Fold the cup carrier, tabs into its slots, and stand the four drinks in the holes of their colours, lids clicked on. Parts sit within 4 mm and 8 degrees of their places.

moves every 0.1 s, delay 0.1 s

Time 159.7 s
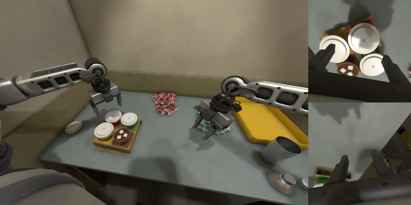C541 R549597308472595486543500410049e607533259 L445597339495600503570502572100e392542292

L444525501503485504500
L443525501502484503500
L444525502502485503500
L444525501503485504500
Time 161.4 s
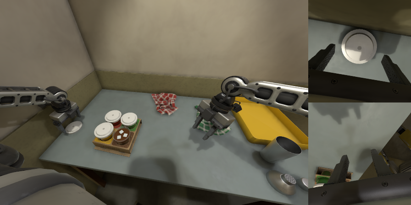C541 R549598308472595486543500410049e607533259 L385625340480598504521500598100e384531279

L497518501
L498513501
L499506500
hold
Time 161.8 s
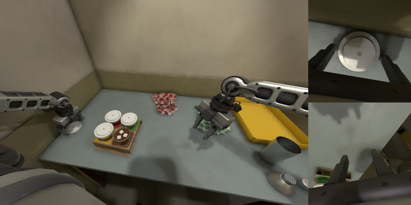C541 R549598308472595486543499410049e607533259 L384632341480598504521500598100e385535281

hold
L500500500500500500484
hold
hold
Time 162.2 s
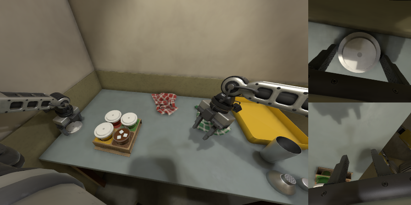C541 R549598308472595486543499410049e607533259 L383633341480598504521500598087e385536282

L500500500500500500496
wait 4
L501493500
L503484499
L508470498500501500500
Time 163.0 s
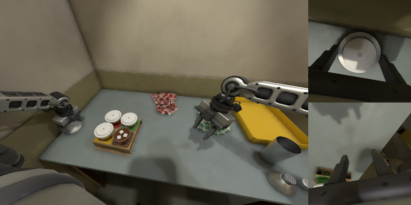C541 R549598308472595486543499410049e607533259 L384631341479598504521500598087e385535281

L514460496500503500500
L526457493500506500500e494482483
L538461490500509500500
L547470487500513500500
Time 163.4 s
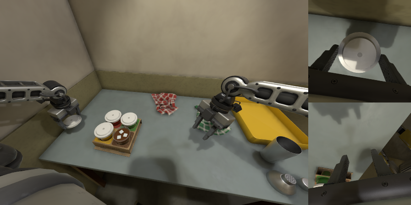C541 R549597308472595486543499410049e607532259 L392614338480598506528500596087e383527276

L553479485499516500500
L556484484499516499500
L557486484500516499500
L558487484500517500500
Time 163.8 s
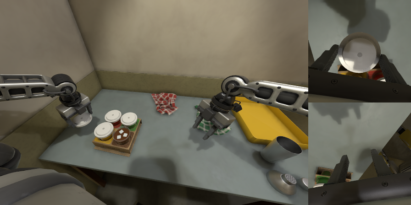C541 R549597308472595486543499410049e607532259 L415604332482598510549500587087e382525274

L557487484500517500500
L557487484499517500500
L557487484499517499500
L557488484500516499500
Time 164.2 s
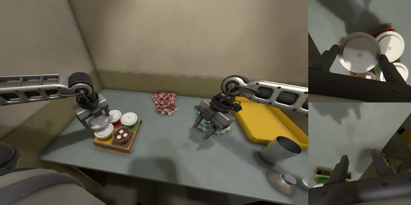C541 R549597308472595486543499410049e607532259 L440599325485598514569500572087e385533281

L554491485500515500500e527531537
L541503490500513500500e526526529
L526515496500509500500
L511520500
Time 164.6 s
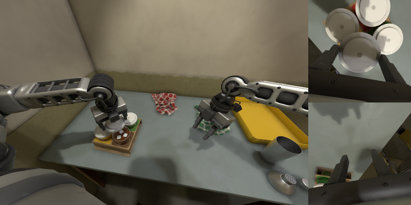C541 R549597308472595486543500410049e606532259 L460597319488598517583500556087e395546295

L502517502
L499510501
hold
hold
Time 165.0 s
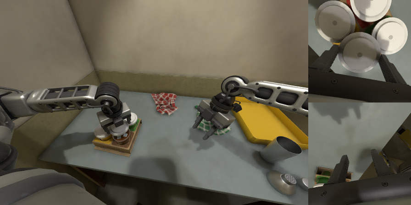C541 R549597308472595486543499410049e607532259 L462603320489598517584500555087e397550297

hold
L502504498497501498500
L504507495495500496500
L504509494494500496500
L503509494494500496500
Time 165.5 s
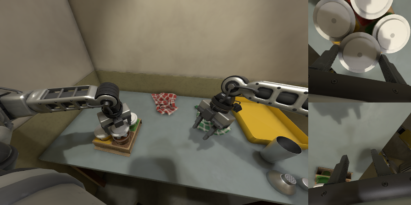C541 R549597308472595486543499410049e607533259 L462605319491599514584500554087e397550296

L502508496496500497500
L501505499
L501502498
L502501497
